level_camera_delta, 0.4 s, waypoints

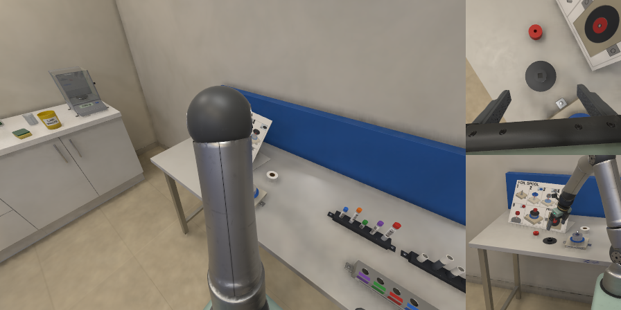R -28 554 614, -14 92 37, 94 0 34, 108. Base. Camera 668, 0 61 79, 100 0 0

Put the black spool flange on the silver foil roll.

R489501506501499500500 B500500500
